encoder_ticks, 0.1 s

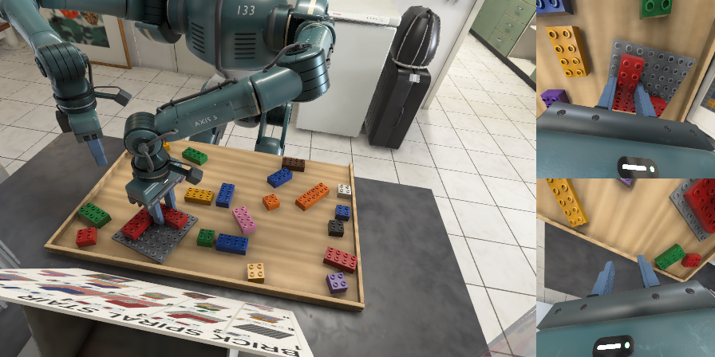R joints 106 41 -110 103 -80 78 -76, 457 -174 103, 0 0 -100, 71 70 0, 41. L joints 95 7 -112 70 103 -73 -40, 517 10 33, 0 1 -100, 98 -18 0, 31. Torso joints 254. Base. Camera 872 296 549, -71 -13 -69, -25 97 8
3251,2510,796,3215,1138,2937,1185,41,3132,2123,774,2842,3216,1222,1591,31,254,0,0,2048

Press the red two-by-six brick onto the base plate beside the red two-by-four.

3250,2508,797,3209,1141,2939,1181,41,3112,2118,764,2831,3210,1234,1588,18,253,0,0,2048
